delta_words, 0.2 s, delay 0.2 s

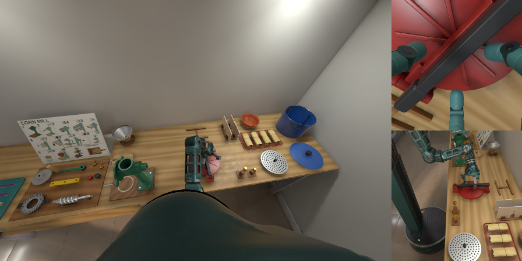R 52 759 382, -1 100 6, -93 2 -37, 72, tips 0 -46 152, 37 21 152, -38 22 153. Base. Camera 823, 0 79 62, 100 0 0

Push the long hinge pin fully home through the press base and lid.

R right 0 open 4t500499500i504502501m498502500 B500500500
